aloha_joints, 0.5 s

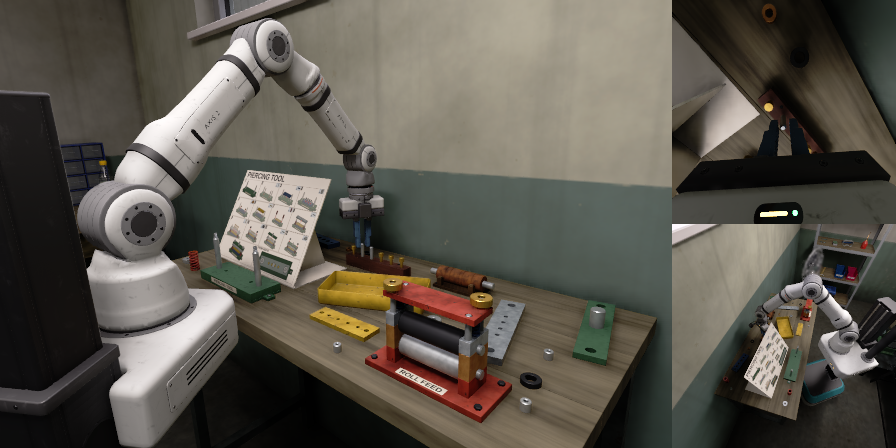R joints 30 43 93 0 45 -52, 565 -294 70, 0 0 -100, 38 -93 0, 15. Torso joints 542. Base. Camera -495 -453 402, 95 20 -25, 20 -98 -5
[0.528, 0.743, 1.622, 0.003, 0.778, -0.916, 0.14, 0.542, 0.000, 0.000, 0.000]

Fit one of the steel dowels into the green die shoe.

[0.528, 0.767, 1.626, 0.003, 0.755, -0.915, 0.14, 0.541, 0.000, 0.000, 0.000]
